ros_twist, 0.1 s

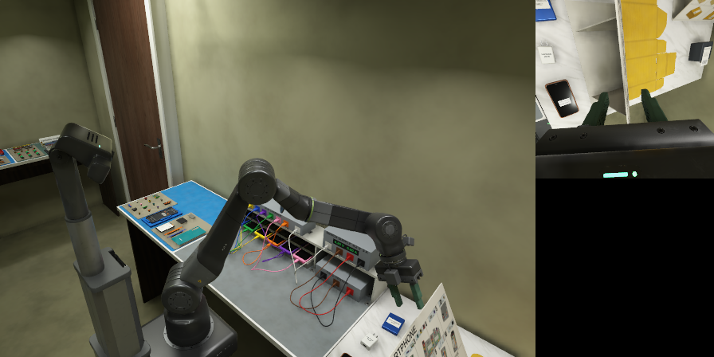R 440 -543 317, 1 -49 -87, 0 -87 49, 50. Base. Camera -323 -737 1013, 65 63 -43, 70 -71 1

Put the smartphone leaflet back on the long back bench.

twist: {linear: {x: -0.003, y: -0.033, z: -0.069}, angular: {x: 0.00, y: 0.00, z: 0.00}}
gripper: {position: 0.050}
cmd_vel: {linear: {x: 0.000, y: 0.000}, angular: {z: 0.00}}
